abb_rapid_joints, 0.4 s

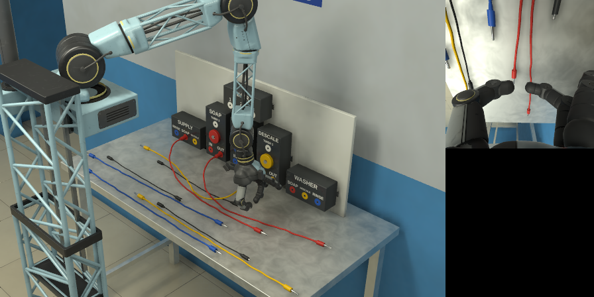R joints 28 69 -1 113 21 -11 -55, 526 -284 101, 8 -14 -99, 99 12 6, 19, tips 0 -22 158, 30 122 159, 0 20 160, -30 125 157. Torso joints 909. Camera -898 -1564 1382, 62 62 -48, 71 -71 0
MoveAbsJ [27.9,69.1,-1.1,113.2,20.9,-10.9,-55.4], vmax, fine, tool0;
g_MoveTo 19.2;
Set_thumb [0.0,-22.2,157.6];
Set_index [30.3,122.4,159.1];
Set_middle [0.0,20.3,159.9];
Set_ring [-30.3,124.6,156.8];
Set_torso [908.7];

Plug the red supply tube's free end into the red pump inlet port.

MoveAbsJ [30.7,72.0,-1.2,109.6,21.2,-9.5,-53.7], vmax, fine, tool0;
Set_thumb [0.0,-22.7,157.7];
Set_index [30.3,125.9,155.6];
Set_middle [0.0,20.2,160.1];
Set_ring [-30.3,124.5,156.7];
